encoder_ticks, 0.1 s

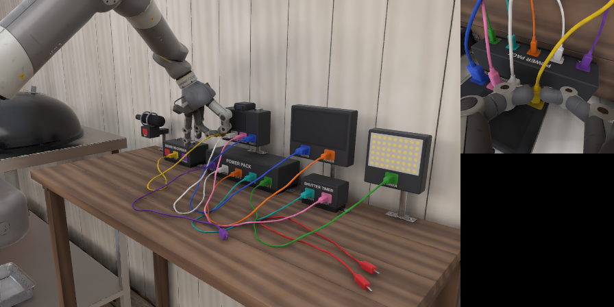R joints 19 42 46 88 -86 72 -64, 750 33 150, 37 -34 -87, 0 93 -36, 7, tips 0 -17 157, 30 126 155, 0 13 159, -30 126 156. Torso joints 721. Base. Camera -51 -783 392, 70 67 -25, 69 -72 0
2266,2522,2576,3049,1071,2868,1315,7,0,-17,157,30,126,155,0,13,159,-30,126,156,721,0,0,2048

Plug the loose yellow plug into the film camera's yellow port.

2267,2522,2576,3048,1072,2866,1311,0,0,-5,151,30,127,155,0,-5,149,-30,126,156,721,0,0,2048
